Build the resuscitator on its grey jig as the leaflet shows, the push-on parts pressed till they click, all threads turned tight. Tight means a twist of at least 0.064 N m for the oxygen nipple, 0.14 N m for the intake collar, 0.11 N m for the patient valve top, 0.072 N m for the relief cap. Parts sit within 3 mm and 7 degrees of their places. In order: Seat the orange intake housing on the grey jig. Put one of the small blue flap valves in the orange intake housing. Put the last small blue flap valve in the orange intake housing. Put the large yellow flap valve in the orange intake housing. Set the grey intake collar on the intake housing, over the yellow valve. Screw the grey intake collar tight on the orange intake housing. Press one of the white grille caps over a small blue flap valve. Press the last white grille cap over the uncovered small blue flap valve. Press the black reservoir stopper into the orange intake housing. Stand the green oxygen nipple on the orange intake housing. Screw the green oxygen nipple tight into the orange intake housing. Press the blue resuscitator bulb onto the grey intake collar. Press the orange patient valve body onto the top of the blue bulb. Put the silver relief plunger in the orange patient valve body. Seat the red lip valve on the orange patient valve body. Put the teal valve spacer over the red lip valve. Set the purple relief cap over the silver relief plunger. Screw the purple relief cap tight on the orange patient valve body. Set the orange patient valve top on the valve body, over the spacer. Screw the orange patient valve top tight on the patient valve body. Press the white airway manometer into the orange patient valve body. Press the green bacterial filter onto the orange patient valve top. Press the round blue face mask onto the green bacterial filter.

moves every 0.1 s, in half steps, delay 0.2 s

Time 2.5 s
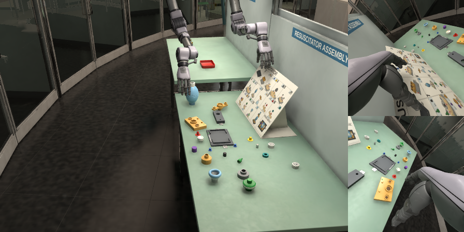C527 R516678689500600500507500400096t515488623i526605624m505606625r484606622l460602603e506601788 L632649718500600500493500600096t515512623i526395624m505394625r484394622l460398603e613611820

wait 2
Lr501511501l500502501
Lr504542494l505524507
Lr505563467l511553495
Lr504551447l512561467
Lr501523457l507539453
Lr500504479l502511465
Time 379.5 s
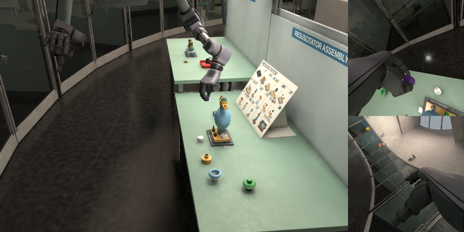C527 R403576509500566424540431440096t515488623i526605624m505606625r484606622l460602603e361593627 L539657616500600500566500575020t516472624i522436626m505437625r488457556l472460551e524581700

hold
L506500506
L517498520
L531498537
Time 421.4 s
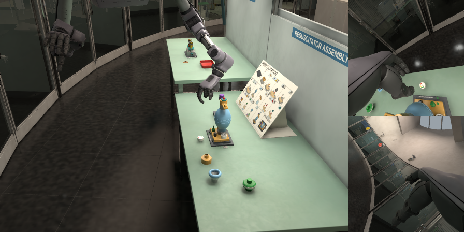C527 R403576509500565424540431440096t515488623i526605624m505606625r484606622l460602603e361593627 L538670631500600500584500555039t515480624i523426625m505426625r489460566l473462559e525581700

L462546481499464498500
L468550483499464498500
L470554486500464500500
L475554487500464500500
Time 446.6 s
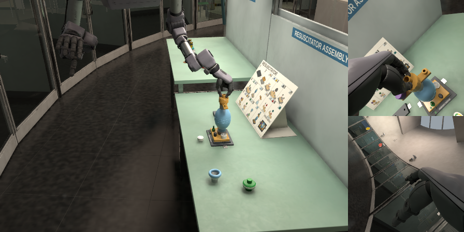C527 R418576497500566425540431440096t515488623i526605624m505606625r484606622l460602603e375593614 L563662629500600501403499523013t515469624i522441626m505441625r489460560l473462554e500583698

L499500503498590501500r500499498l500499498
L498500501498584501500
L501500502500580500500
L501500502500574500500
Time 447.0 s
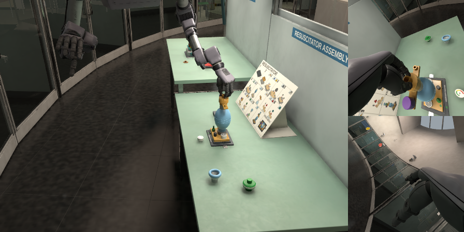C527 R418576497500566424540431440096t515488623i526605624m505606625r484606622l460602603e376593614 L563662630500600501442500581013t515469624i522440626m505441625r488458557l473461552e514572709

L501500502501572502500
L501500502501574502500
L501502502501574502500
L499502503501578502500
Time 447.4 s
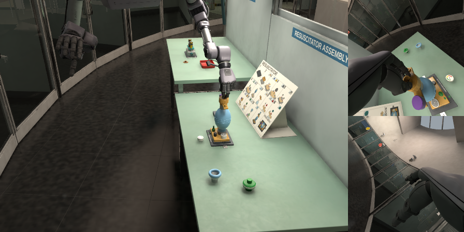C527 R418576497500566424540431440096t515488623i526605624m505606625r484606622l460602603e376593614 L563662630501600500494500600013t515469624i522440626m505441625r488458556l472461551e532565711

L499500503501588502500
L501500502502592503500
L501500502502598503500
L501500502501606502500
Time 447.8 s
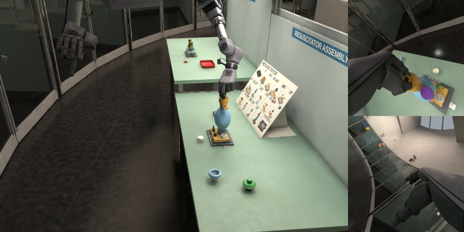C527 R418576497500565424540431440096t515488623i526605624m505606625r484606622l460602603e376593614 L563662630502600500552499585013t515468624i522440626m505440625r488458556l472461551e550559705

L501500502501606502500
L502500499503606501500
L502500499503606501500
L501500502503606501500
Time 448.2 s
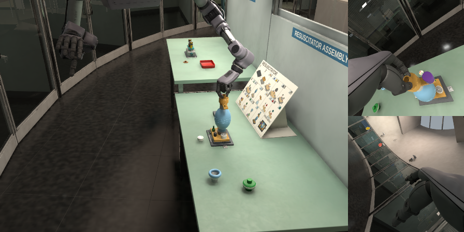C527 R418576497500565424540431440096t515488623i526605624m505606625r484606622l460602603e376593614 L563662630501600499597499524013t515469624i522440626m505440625r488458556l472461551e551570693

L503500501503606501500
L502500499504586500500
L499498498504544500500
hold
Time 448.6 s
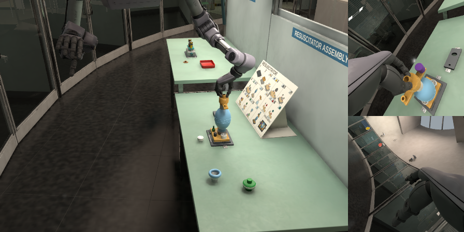C527 R418576497500565424540431440096t515488623i526605624m505606625r484606622l460602603e376593614 L563662630500600498586500449013t515469624i522440626m505440625r488458556l472461551e541585677

L500500500502502499500t501481493i499513495m500508496r500499499l500499499
Lt500485495i499511496m500506497
hold
Lt500490497i500507498m500504498
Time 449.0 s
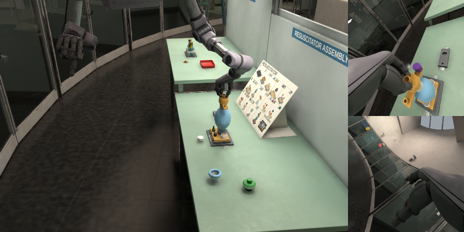C527 R418576497500565424540431440096t515488623i526605624m505606625r484606622l460602603e376593614 L563662630500600500580500439013t514469624i522441626m505441625r488457556l472460551e537589673

Lt501497500i500501500m500501500
Lt501500500i500499500m500499500
L500500500500498500500t501500500i500499500
L501500502i500499500m500499500
L501500502500498500500t500501500i500499500m500499500
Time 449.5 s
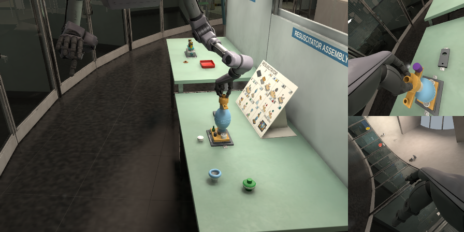C527 R418576497500566424540431440096t515488623i526605624m505606625r484606622l460602603e376593614 L563662630500600500580500440017t514471625i522439626m505439625r488457555l472460551e536589673

L500500500500494500500t500503500i500496500m500496500
L500500500500484500500t500506499i501492499m500493499r500502504l500502504
L500500500500468500500t500505500i501494499m500494500r500501505l500501504
L500500500499436498500t500501500m500497500r500501505l500501504
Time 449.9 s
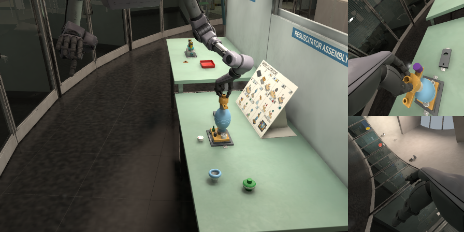C527 R418576497500566424540431440096t515488623i526605624m505606625r484606622l460602603e376593614 L563662630500600500582500443021t514473624i522436626m505436625r488457555l472460551e537588673

L500500500497406499500r500501506l500501505
L501498502498396501500t501498500r500501505
L500498500498394501500r500501504l500501504
L497500499498394501500r500501502
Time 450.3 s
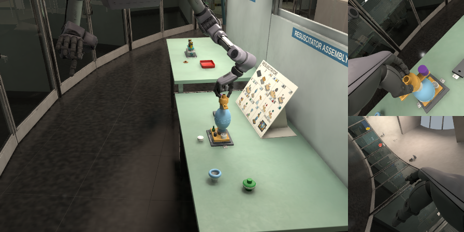C527 R418576497500566424540431440096t515488623i526605624m505606625r484606622l460602603e375593614 L563662630501600500600499494029t514475624i522432625m505432625r489459563l473462557e545581682

L498500501498392501500
L500500500497392499500i500501500r500500501
L499500498497398499500
L497500499497408499500
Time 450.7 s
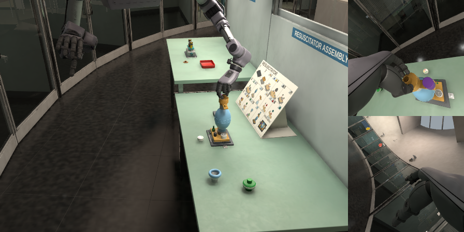C527 R418576497500566425540431440096t515488623i526605624m505606625r484606622l460602603e375593614 L563662630500600502573499568028t515475624i522432625m505432625r489460566l473462560e552565697

L499500498497416499500
L499500498499420498500
L499498498498424497500
L497498499498426497500
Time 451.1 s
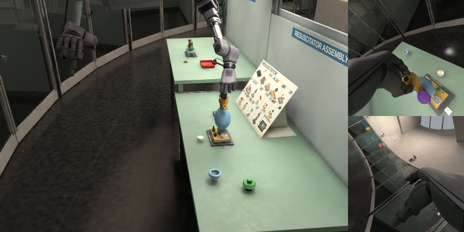C527 R418576497500566424540431440096t515488623i526605624m505606625r484606622l460602603e375593614 L563662630499600501514499599027t515475624i522432625m505432625r489460566l473462560e545560708

L497500499499424498500
L499502498499424498500
L501500497501420497500
L499500498501410497500
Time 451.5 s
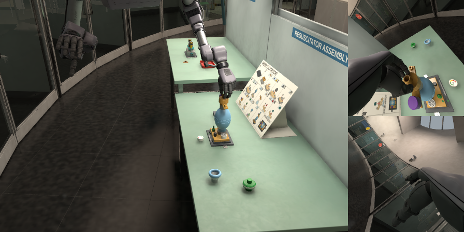C527 R418576497500566424540431440096t515488623i526605624m505606625r484606622l460602603e376593614 L563662630499600501458499591027t515475624i522432625m505432625r489460566l473462560e525567711

L499500498500398496500
L501500497501396497500
L502500496501394497500
L502500499501394497500
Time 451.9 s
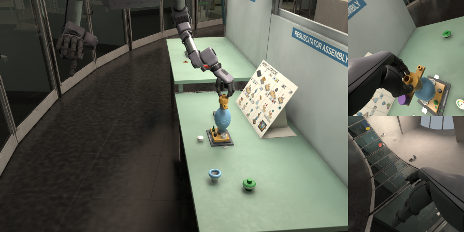C527 R418576497500565424540431440096t515488623i526605624m505606625r484606622l460602603e376593614 L563662630499600500409499542027t515475624i522432625m505432625r489460566l473462560e508576706

L500500500502396499500
L500498500502394499500
L500498500502394499500
L500500500503394501500
